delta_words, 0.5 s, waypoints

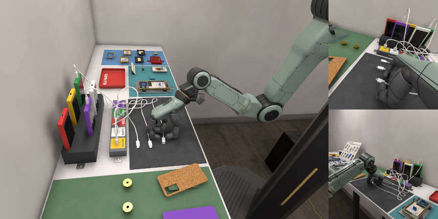R 41 530 499, 5 93 -37, -100 3 -5, 7, tips 22 37 129, 23 76 131, 8 52 89, -13 48 80. Base. Camera 532, 5 61 79, 100 -9 0

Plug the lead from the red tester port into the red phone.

R down 7 tipaway 0 close 2t500502500i501497499m500500500r500500500 B500500500
